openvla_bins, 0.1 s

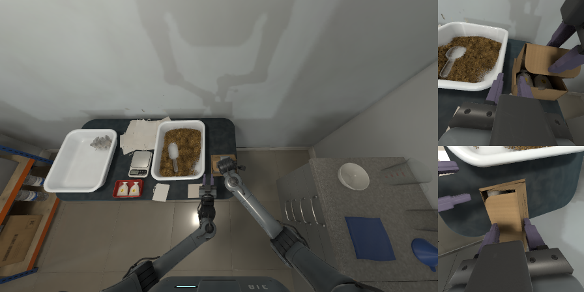R 32 107 864, -1 7 100, -2 -100 7, 54. L -63 183 868, -2 -72 70, 100 1 4, 33. Base. Head 0 66. Camera 993, 0 -41 -91

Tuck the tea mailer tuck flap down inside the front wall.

128 128 128 128 128 128 146 119 129 121 118 123 133 162 128 128 128 128 128
